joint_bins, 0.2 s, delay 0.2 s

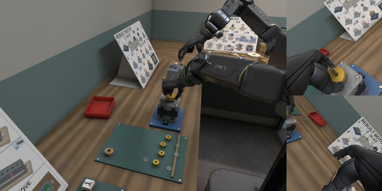R joints 132 47 -115 129 80 -65 75, 452 -118 173, 0 0 -100, 98 18 0, 81, tips 13 -11 103, 20 88 105, 6 90 105, -8 34 56, -18 33 50. L joints 122 56 -123 125 66 -43 71, 501 141 112, 5 -23 -97, -97 24 -10, 21, tips 13 -17 104, 12 -63 105, 6 -38 53, -9 -36 47, -18 -35 43. Torso joints 640. Base. Camera 438 774 482, 23 -83 -51, -96 -27 2

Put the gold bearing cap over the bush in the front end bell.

128 128 128 128 128 128 128 255 128 128 128 128 128 128 128 128 128 128 128 128 128 128 128 129 123 127 120 148 127 116 18 128 128 128 128 128 128 128 128 128 128 128 128 128 128 128 128 128 128 128
